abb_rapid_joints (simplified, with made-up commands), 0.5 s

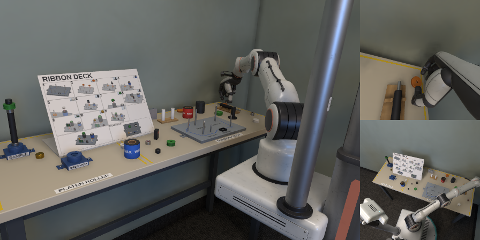R joints 46 61 42 3 47 -36, 710 -583 23, 3 -2 -100, 87 -50 3, 28, tips 23 32 154, 23 101 156, 9 62 105, -14 57 93, -30 56 84. Torso joints 428. Base. Camera -260 811 450, 66 -68 -32, -70 -71 5
MoveAbsJ [45.7,61.3,41.5,2.7,46.7,-36.2], v10, fine, tool0;
g_MoveTo 27.9;
Set_thumb [23.1,32.1,154.1];
Set_index [23.5,100.9,156.4];
Set_middle [8.6,61.7,105.3];
Set_ring [-14.0,56.7,93.5];
Set_little [-30.5,55.9,84.2];
Set_torso [428.0];
Set_base [0.0,0.0,0.0];

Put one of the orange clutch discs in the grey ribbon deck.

MoveAbsJ [45.6,61.9,41.6,3.1,45.9,-36.2], v20, fine, tool0;
g_MoveTo 27.7;
Set_thumb [23.1,32.0,154.1];
Set_index [23.0,100.5,156.7];
Set_middle [8.7,61.7,105.2];
Set_ring [-14.1,57.0,93.8];
Set_little [-30.2,55.6,84.8];
